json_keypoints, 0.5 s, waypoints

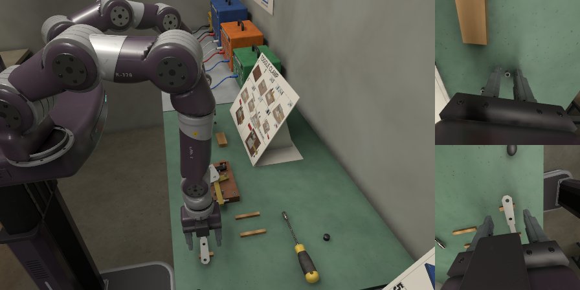R 371 -244 59, 1 0 -100, -100 5 -1, 63. L 450 363 15, -1 0 -100, -100 9 1, 28. Base. Camera 359 -769 758, 10 80 -59, 99 -16 -6
{"right": {"points": [369.8, -243.9, 179.0, 412.2, -245.5, 59.2, 329.0, -241.6, 58.7]}, "left": {"points": [450.7, 363.0, 134.9, 426.0, 365.1, 15.1, 473.8, 360.8, 14.7]}, "base": [0.0, 0.0, 0.000]}

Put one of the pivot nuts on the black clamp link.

{"right": {"points": [369.7, -244.0, 178.9, 412.1, -245.6, 59.2, 328.9, -241.7, 58.7]}, "left": {"points": [449.4, 363.7, 131.1, 439.0, 364.1, 11.2, 459.0, 362.3, 11.1]}, "base": [0.1, 0.1, 0.000]}
